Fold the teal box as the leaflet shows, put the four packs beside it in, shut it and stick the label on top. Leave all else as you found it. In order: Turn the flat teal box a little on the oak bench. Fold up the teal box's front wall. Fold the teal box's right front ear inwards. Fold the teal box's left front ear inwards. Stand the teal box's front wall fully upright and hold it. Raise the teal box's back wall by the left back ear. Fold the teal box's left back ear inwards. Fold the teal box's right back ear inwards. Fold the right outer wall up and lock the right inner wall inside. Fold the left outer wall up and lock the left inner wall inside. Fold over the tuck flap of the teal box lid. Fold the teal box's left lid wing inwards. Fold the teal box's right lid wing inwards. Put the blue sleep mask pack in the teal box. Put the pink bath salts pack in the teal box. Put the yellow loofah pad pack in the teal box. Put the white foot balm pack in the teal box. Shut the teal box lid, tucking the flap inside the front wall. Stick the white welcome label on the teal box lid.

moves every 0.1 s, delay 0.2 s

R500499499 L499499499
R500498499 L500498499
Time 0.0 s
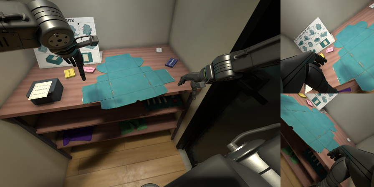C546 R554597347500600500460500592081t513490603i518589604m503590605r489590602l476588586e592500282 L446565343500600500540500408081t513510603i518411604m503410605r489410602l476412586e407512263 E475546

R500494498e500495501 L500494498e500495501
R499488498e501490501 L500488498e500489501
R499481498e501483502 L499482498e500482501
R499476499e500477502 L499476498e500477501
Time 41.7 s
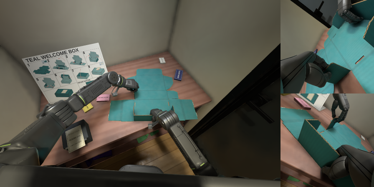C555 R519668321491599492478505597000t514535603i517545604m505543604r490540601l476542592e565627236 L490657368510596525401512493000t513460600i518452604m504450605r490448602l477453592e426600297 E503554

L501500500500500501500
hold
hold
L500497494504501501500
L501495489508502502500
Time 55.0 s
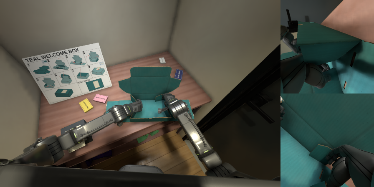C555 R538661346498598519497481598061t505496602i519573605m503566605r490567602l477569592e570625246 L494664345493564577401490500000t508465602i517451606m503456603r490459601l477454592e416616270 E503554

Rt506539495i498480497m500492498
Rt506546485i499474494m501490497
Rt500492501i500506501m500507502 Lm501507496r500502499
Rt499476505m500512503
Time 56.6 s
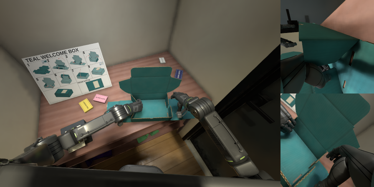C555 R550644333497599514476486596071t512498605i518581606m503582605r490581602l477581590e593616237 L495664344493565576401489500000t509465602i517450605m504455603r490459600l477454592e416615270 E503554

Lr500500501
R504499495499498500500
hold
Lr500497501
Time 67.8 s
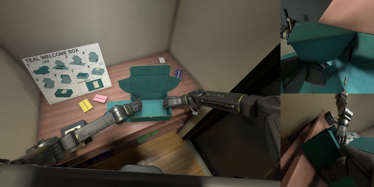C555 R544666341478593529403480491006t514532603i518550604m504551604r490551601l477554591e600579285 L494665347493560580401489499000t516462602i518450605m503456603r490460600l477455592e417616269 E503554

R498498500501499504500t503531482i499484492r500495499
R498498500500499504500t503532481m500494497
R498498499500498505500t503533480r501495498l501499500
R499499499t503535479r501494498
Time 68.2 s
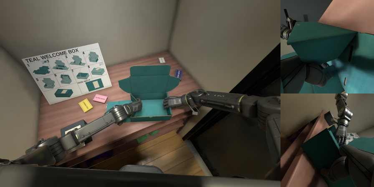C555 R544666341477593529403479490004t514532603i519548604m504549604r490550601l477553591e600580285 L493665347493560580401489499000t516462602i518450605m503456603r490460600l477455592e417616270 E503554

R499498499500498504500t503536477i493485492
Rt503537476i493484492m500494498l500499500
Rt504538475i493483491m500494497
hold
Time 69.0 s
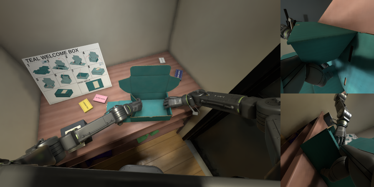C555 R544666341474592529403477489004t514532603i520547604m503548604r490549602l477552591e600581284 L494665347492560580401489499000t516462602i518450605m503456603r490460600l477455592e417616269 E503554

R496504497512505488500t500521490i496490496l501500500
R496505497513506487500t500519492i498490496
R495506497514506487500t499517493i499490496r501493497
R495508498512504490500t499515494
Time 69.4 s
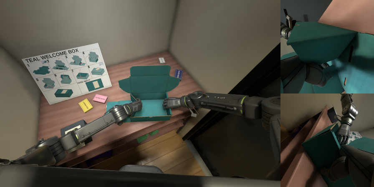C555 R543666341486591538401488492004t514533603i517549605m503550605r489550602l477552591e601578284 L493665347492560580401489499000t516462602i518450605m503456603r490460600l477455592e416616270 E503554

R497509499i500492497m500498499l499500500
R498512500505501497500
R498514500t502518492m500497498r500497499
hold
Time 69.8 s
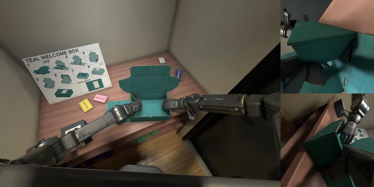C554 R543667341497588547400499496005t513532604i517549604m503550604r490549602l478552591e602575286 L493665348492560580401489499000t516462601i518450605m503456603r490460600l477455592e417616270 E503554

Rt502517493r500497499
hold
hold
Rt502514494i500494498m501498499
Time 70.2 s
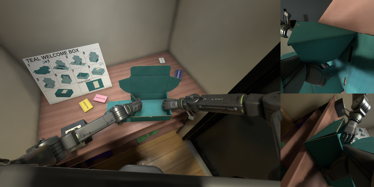C554 R544667342498589546400500497004t513532603i518549604m503550604r489550602l477552591e601575287 L494665348492560580401488499000t516462601i518450605m503456603r490460600l477455592e417617271 E503554

Rt501513495i500495498
Rt501511496m500499500
Ri499496499
Rt501510497
Rr501497499
Rt501509497i500496499
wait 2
R497511500t502519492i499491497m500496499r500496498 L499500500497501499500t501482490i499513495m501503498
R497510500t505532481i499484493m501492496r500494498l501499500 L502493497490501500500t499500500i500501500m500501500
Rt506537475i499480490m501490495r500493497l501498500 L507489498487503505500t500501500i500499500m500499500r500499500l500499500
Rt506537474 L511487500488504510500t500501500i500498500m499498500r500498500l500498500
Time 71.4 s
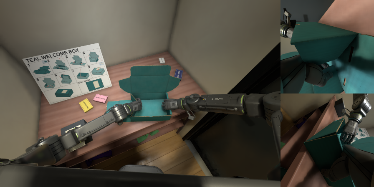C554 R544667341498589546400500497004t513532603i518549604m503550605r490549602l477552591e602574286 L493665347492563578401488499000t516462602i517450605m504456603r490460600l477455592e417616271 E503554

Rt506537475 L512487501489505515500t500500499i500498500m500497500r500496500l500497500
Ri499480490l500499500 L513488502490506516500t499500499i500498500m500497500r500496500l500496500
L514491506494509513500t497510500i500491500m500491501r499486502l500489500
L515495510498512509500t495519501i500485499m500485501r499483502l500487500
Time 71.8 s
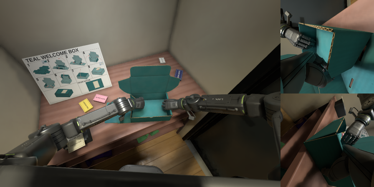C555 R544667341498588547400500496003t513533603i517549604m504549604r489550602l477551591e602574285 L497661346486572568403476505004t518467603i518447605m503453603r490457600l477452592e418611280 E503554

R499510499 L514499513501514506500t494524501i500487500m500484502r500486502l500485500
L512502514502514504500t494521500i500495500r500488501l500489500
L509503515502514504500t495515499i500501500
L506503513501512503500i500502500
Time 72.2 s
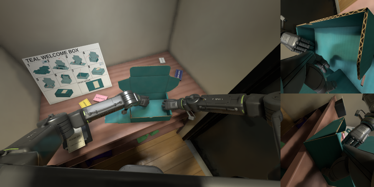C555 R543667341498588547400500496003t513533603i519549604m504549604r489550602l477550592e602574286 L502660350487572569408465519039t514487604i518433605m503437605r489440602l477436592e423607289 E503554

L504502510501508502500t498503500
L501501506t497500501
Lt497497501
Rl500498500 Lt498499501i500503500m500503500r500503500
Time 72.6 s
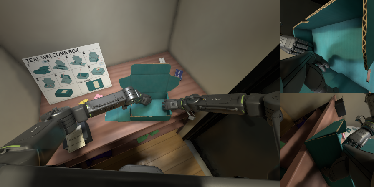C555 R544667341499588547400500497003t513533603i519549604m504549604r489549602l477550591e602574286 L504660353493570571412462529050t513497603i518434605m503435605r489434602l477432592e427604293 E503554

Lt500492501i500504500m500504500r500504500l500503499
Lt500491501i500501500m500501500
R499510499 Lt501486499i500505499m500502499l500503500
Lt502472494i500514497m500508498
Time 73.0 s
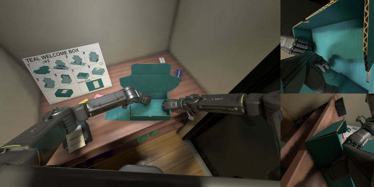C555 R544667341499588547400501497003t514533603i519549604m504549604r489548602l477549592e602574286 L505660354494570571413461530045t513494605i518437605m503437605r489437602l477433592e427603294 E503554

Lt504459483i499523493m501513496l500501500
Lt499504501i500496501m500499501
Lt497520505
hold
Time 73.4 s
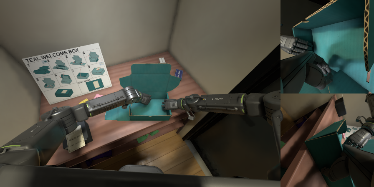C555 R544667341499588547400501497003t514533603i519549604m504549604r489548602l477549592e602574286 L505660354494570571413462530004t515464599i517451602m503445603r489438602l477436592e427603294 E503554

Lt498515502
L500499500499499499500t499509501i500498500m500498500
L500489497498495496500t500509500i500497500m500497500r500498500l500498500
L500479493497490492500
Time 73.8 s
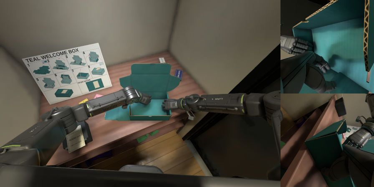C555 R544667341499588547400501497003t514533603i519549604m504549604r489548602l477549592e602574286 L505660354494570571413462530033t512484604i518439605m503439605r489438602l477437592e427603294 E503554

L498472489496487488500l500498500
L496471487495485487500t499501500
L490476483495485487500t499498500
L486481480495484487500t500495500
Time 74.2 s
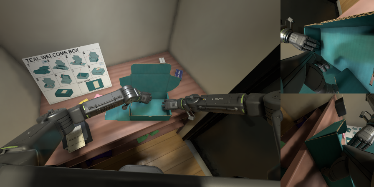C555 R544667341499588547400501497003t514533603i519549604m504549604r489548602l477549592e602574286 L504653351493573568406472521042t513491604i518436605m503437606r489436602l477435592e424604292 E503554

L482487477495484487500t500495500
L480489478494485486500t500496500
R499506498504497497500 L478489492493488485500
R500503498504496494500 L477488508491491484500
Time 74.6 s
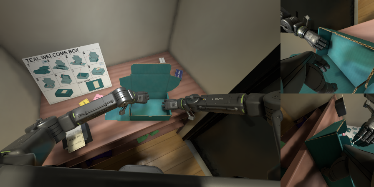C555 R544667341499588547400501497003t514533603i519549604m504549604r489548602l477549592e602574286 L500647344493579561401488504038t512487604i518436605m503437606r489436602l477434592e417607285 E503554

R500503499 L474489519490493483500
R501503500l500498500 L472490520490494483500
R503503501504500498500 L469495514490494483500
R505503502504501499500 L466501508490494482500
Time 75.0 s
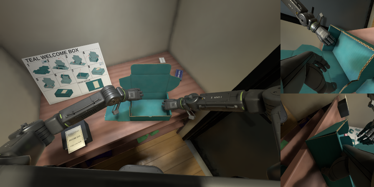C555 R544667340502588547400505494003t515534603i519549604m504549604r489548602l477548592e601571287 L492643345502586551400507493037t512486604i518436605m503437606r489436602l477434592e408605280 E503554

R507503504 L465508502490494482500
R510503506 L466513498489494482500
R512504508503501499500 L467516495489494483500
R515504509t503535475i498477488m500490495r501495498 L468517494489493483500
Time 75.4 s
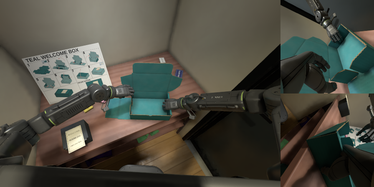C555 R545666341503588548400506495003t515534603i519550605m504549604r489548602l477547592e601571288 L481644348518589541405526485037t512486604i518436605m503437606r489436602l477434592e400600278 E503554

R517504510503501500500 L469517493490493483500
R519504510503501500500 L469517492490494482500
R522503512 L469517492490494482500
R524503512503502499500t501534476i500475487r500498500 L471516492490494483500
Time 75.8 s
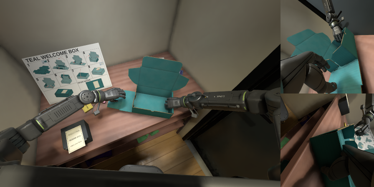C555 R549667343503588548400506495002t516535603i517551605m504549604r489546601l477547592e602571287 L471649346531590532412540474037t512486604i518436605m503437606r489436602l477434592e395599271 E503554

R527503513 L480511495493496488500
R529503513t500533477m500492496r500498499 L490506497
R531503513t499533477r501500500
R532504513502501501500
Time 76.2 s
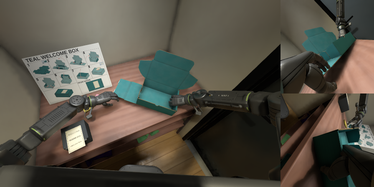C555 R557666348504587548400506497002t517535602i516552605m504548604r490543601l477547592e604573284 L461655344547585524423553463037t512486604i518436605m503437606r489436602l477434592e396605263 E503554

R525504510502501506500i500474487r500499500
R517504505502501511500
R511505502502501515500
R510505500502500517500t498533477r500501500 L502500499
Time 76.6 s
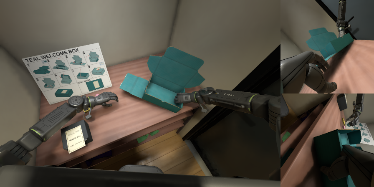C555 R565667351502587548400503498002t517535602i516552605m504547604r490543601l477547592e605576282 L461655344548585523424553463037t512486604i518436605m503437606r489436602l477434592e396605262 E503554

R509505500502500518500 L506503500
R508505499501500517500 L512505501
R506505499501500512500t498533477r500498499 L524504504
R503504499 L531500506t500502500i500498500m500498500r500497500l500498500
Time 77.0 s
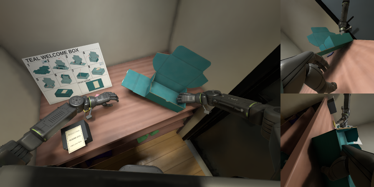C555 R567667352485585550401484498002t516535603i517552605m504548604r490543601l477547592e604584278 L461655344548585524424553463037t512486604i518436605m503437606r489436602l477434592e396605263 E503554

R501503499500500499500r501496499 L526491505500499501500e503497514
R500503499500500495500 L515483502499500502500i500497500m500497500l500497500
R499503499500500490500t498533477r500498499 L507481500498500503500t500503500i500497500m500497500r500497500l500497500
R498503499500500487500 L505485499498500504500
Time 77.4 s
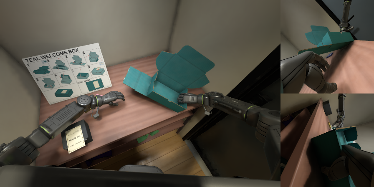C555 R568667352477583551403474498002t516535603i517552605m504548604r490543601l477547592e602588277 L470655345547585523424553463039t512487604i518435605m503435606r489434602l477433592e400607266 E503554

R497503499500500485500 L508491498498500504500t501504500i500496500m500496500r500496500l500496500
R497504499500500484500 L512495498498500504500t501502500i500498500m500498500r500498500l500498500
R497505499500500484500 L519496498498500504500t500504500i500496500m500496500r500496500l500496500
R497506498500500485500 L525495498498500504500
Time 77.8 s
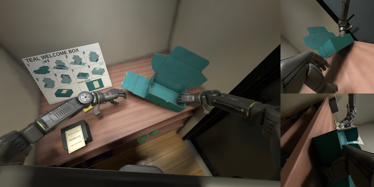C555 R567667352490586550401489499002t516535603i517552605m504548604r489543601l477547592e605583278 L473650345543588522421548461047t513490604i518431605m503431606r489430602l476428592e396602269 E503554

R497508498501500485500t497533477 L535487498497500505500t500503500
R498510498501499486500 L544479499497500505500
R498511498502499486500t504535475i500476489r501499500 L552476499498500505500
R499511497502499487500 L553478500498500504500
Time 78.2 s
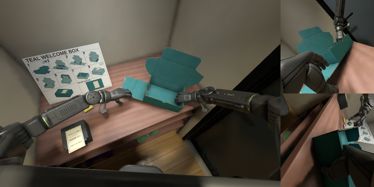C555 R566667353505587548400506499002t516535603i517552605m504548604r489543601l477547592e605576282 L482648344538591519419542460053t512494604i518428605m503428606r489427602l476425592e397599275 E503554

R500511497503499490500 L538485500
L520492501
hold
hold
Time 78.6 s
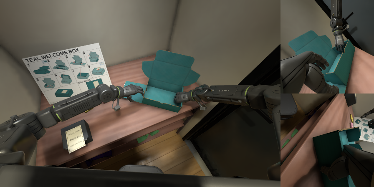C555 R566667353515587547402517499002t517535603i516551605m504548604r490543601l477547592e601570288 L496641344534592517417538459054t513494604i518428605m503428606r489427602l476425592e404598284 E503554

hold
hold
hold
L502501500
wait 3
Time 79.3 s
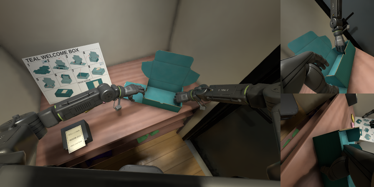C555 R566667353516587546402519498002t517535603i516551605m504548604r490543601l477547592e601569289 L498641344534592517417538459054t513494604i518428605m503428606r489427602l476425592e405598285 E503554

R502505497t501528484i501482493m500494497r500500499 L493501501t500497500i500503500m500503500r500503500l500503500
R502501497504500499500t500510496i500494498m500498499r500500499 L484503502501500499500t500495500i500505500m500505500r500505500l500505500
R502500498502504501500t500499500i499500500m500501500r500501500l500501500 L477503503501501498500t500495500i500505500m500505500l500505500
R501501499499509504500i499501500l500502500 L475503502501501497500t500495500i500505500m500505500r500505500l500505500
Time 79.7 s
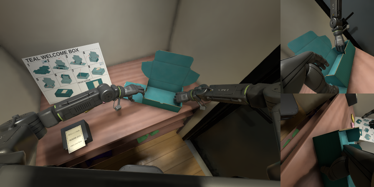C555 R566667353516587546402519498002t517535603i517552605m504548604r490543601l477547592e601569289 L498641344534592517417538459053t513494604i518428605m503428606r489428602l477426592e405598284 E503554

R500501501497512506500t499499500i500502500m500502500r500502501l500503500 L474502502501501497500t500496500i500504500m500504500r500505500l500504500
R499501502495513508500t499499500i500502500m500502500r500503500l500503500 L474503502502500497500t499500500i500501500m500501500
R499501503494514508500t500498499i499503500m500503500r500504500l500503500 L474504503502500497500t500493499i500504500m500503499
R499502503493513508500t496497501i502498500m500499501r499500501l499497500 L475504503t500499500i500501500m500501500
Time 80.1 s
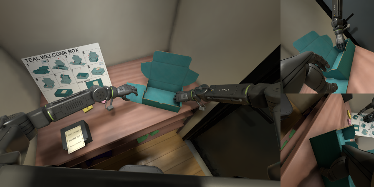C555 R565666352516589543401515506007t517532603i516553605m503549604r490545601l477548592e601568288 L489642345537591517418541460040t513487605i518435605m503435606r489434602l477433592e399595282 E503554

R499505503493509506500t496496501i502496500m500497501r499498501 L475504503501501498500t501493499i500504499m500503499
R500507503493505504500t496496501l500495500 L474504503501501498500t500501500i500499500m500499500
R500506501i500496500m500496500r500501500l500496500 L474504502501501497500m500499500
Ri500497500m500495500 L474504502502501497500
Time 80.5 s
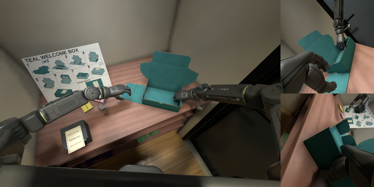C555 R565668353513594532402507520010t514528604i518552605m503549605r489546602l477547592e600570288 L479644346540590519419544462032t513483604i518438605m503437605r489436602l476434592e396595277 E503554

R501503499499500500500i500497501m500495500 L475505503502501497500
R502502499499499500500i500497501m500496500 L476505503
R502502499500496500500i500496501m500501500 L476506504501501498500
R503502499500492499500i500494500m500501499 L477508504501501498500
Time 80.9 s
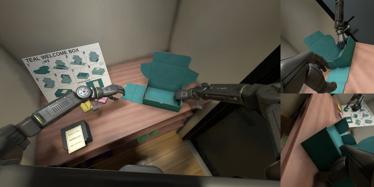C555 R565668354512595529402506521009t513524604i517548605m503545606r489547602l477544592e598571290 L470645348543588520420548463036t513485604i518436605m503436605r489436602l476434592e395598273 E503554

R503502499500489499500t500508498i500497498m500497498l500497500 L479512503501501497500
R503503499500488499500t501517495i500492496m500494498r500499499 L481516503
R502502498500488500500t502526490i499487493m501492497r500497499 L486520502501500498500e509510500
R501502498500489501500t502526489i499486493m501493497 L491521502502500498500e511510502
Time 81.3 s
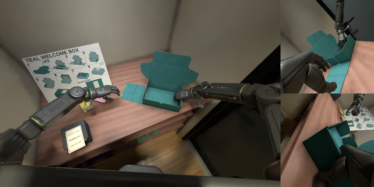C555 R565668354510595529401506514008t513525604i517546606m503545605r489547602l477543592e598572290 L463648350546586520421550465036t513485604i518436605m503436605r489436602l476434592e395600270 E503554

R502502498501492506500m501492496l500499500 L495515501e509508502
R503502499501495511500i502486494 L498507500501500499500
R504503499501498516500r500499500 L500502499
R505503499501499518500
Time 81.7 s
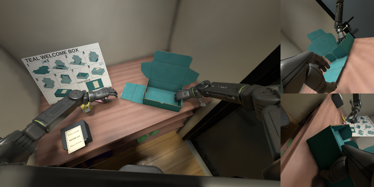C555 R565668354502595531400502501003t514528604i514545605m504543605r489544601l477541592e597574290 L459655351548585522422553466036t513485604i518436605m503436605r489436602l476434592e398603270 E503554

R505504499502500519500
R505505499502500518500
R503504498501500513500
hold
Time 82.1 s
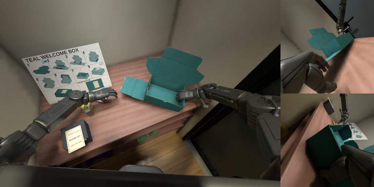C555 R566668354483593532402482500003t514528604i515545605m505543605r489544601l477540592e596582287 L459655351549585522423553466036t513485604i518436605m503436605r489436602l476434592e399604270 E503554

Rt500523490m500491495r500499500
hold
hold
R500504498
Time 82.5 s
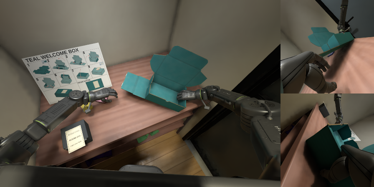C555 R567668354475591534404474500003t514529604i515545605m505543605r489543601l477540592e593587286 L459655351549585522423553466036t513485604i518436605m503436605r489436602l476434592e399604270 E503554

hold
L500499500
Rt500524490m498490495r501499500
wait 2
L500500500
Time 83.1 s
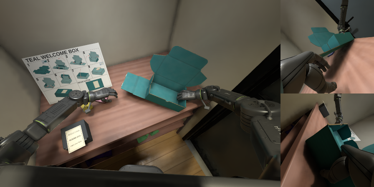C555 R567668354475591534404473501003t514528604i515545605m506543605r490542601l477540592e593587286 L459655351549585522423553466036t513485604i518436605m503436605r489436602l476434592e399604270 E503554

hold
R500504499
R500503499 L499500502
R499501500 L496501506500501500500
R496500499500499500500 L494503509500502500500
R491500498500496500500 L492504510500503500500
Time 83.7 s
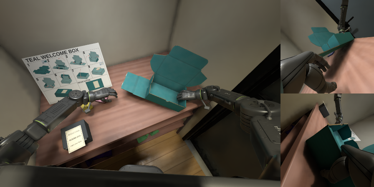C555 R567668354475591533404473500003t513529604i515545605m504543605r490542601l477540592e593587286 L459655351549585522423553466036t513485604i518436605m503436605r489436602l476434592e399604270 E503554

R486500496500493500500 L491503510
R483500495500492500500 L490503510500502500500
R482500494500492500500t500524490 L490503509500502500500
R482500494500492500500 L490503509500502501500
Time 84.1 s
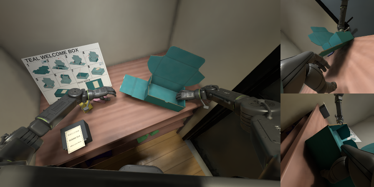C555 R564668354474591533404474497003t513528604i515545605m504543605r490542601l477540592e592587286 L456656354549585520422553468036t513485604i518436605m503436605r489436602l476434592e401604273 E503554

R486503495500493500500 L493502508
R491507497
R495509497
Rt504525489i502487494m500492496l501499500
